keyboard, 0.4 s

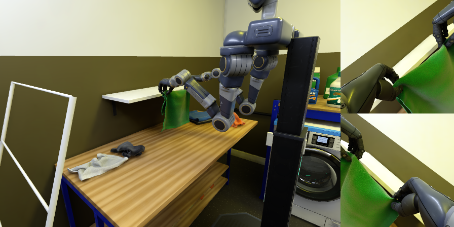R 112 189 1300, -52 83 22, -76 -56 33, 4, tips 16 34 125, 21 53 126, 1 52 128, -13 48 122, -28 49 110. L -31 191 1138, -29 83 48, 43 56 -71, 3, tips 19 -42 123, 22 -64 124, 9 -56 129, -13 -54 122, -28 -56 109. Base. Camera 1354, -1 28 96, 100 3 0

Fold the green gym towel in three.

R> a1 f1 w2 x4 L> a1 f1 w2 x3
